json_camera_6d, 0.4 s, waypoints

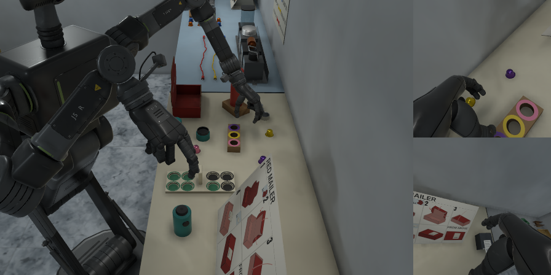R -75 47 790, -1 79 61, 83 35 -44, 96, tips 15 -12 123, 24 105 124, 6 106 125, -10 40 66, -22 39 59. L 162 -82 1529, -10 89 45, -91 -26 31, 60, tips 15 -9 124, 24 -84 126, 6 -84 125, -10 -41 65, -22 -40 58. Base. Camera 1778, 0 -79 -61
{"right": {"position": [-0.075, 0.047, 0.790], "rotation": [0.560, -0.505, 0.657, 0.828, 0.348, -0.439], "gripper": 0.096, "thumb": [0.015, -0.012, 0.123], "index": [0.024, 0.105, 0.124], "middle": [0.006, 0.106, 0.125], "ring": [-0.010, 0.040, 0.066], "little": [-0.022, 0.039, 0.059]}, "left": {"position": [0.162, -0.082, 1.529], "rotation": [-0.392, 0.376, -0.840, -0.914, -0.260, 0.310], "gripper": 0.060, "thumb": [0.015, -0.009, 0.124], "index": [0.024, -0.084, 0.126], "middle": [0.006, -0.084, 0.125], "ring": [-0.010, -0.041, 0.065], "little": [-0.022, -0.040, 0.058]}, "base": [0.000, 0.000, 0.000]}

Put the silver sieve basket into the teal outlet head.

{"right": {"position": [-0.076, 0.046, 0.790], "rotation": [0.560, -0.506, 0.656, 0.829, 0.348, -0.438], "gripper": 0.096, "thumb": [0.015, -0.012, 0.123], "index": [0.023, 0.106, 0.124], "middle": [0.006, 0.106, 0.125], "ring": [-0.010, 0.040, 0.066], "little": [-0.022, 0.039, 0.059]}, "left": {"position": [0.218, -0.111, 1.585], "rotation": [0.072, 0.536, -0.841, -0.997, 0.019, -0.073], "gripper": 0.060, "thumb": [0.015, -0.009, 0.124], "index": [0.024, -0.084, 0.126], "middle": [0.006, -0.084, 0.125], "ring": [-0.010, -0.041, 0.065], "little": [-0.021, -0.039, 0.060]}, "base": [0.000, 0.000, 0.000]}
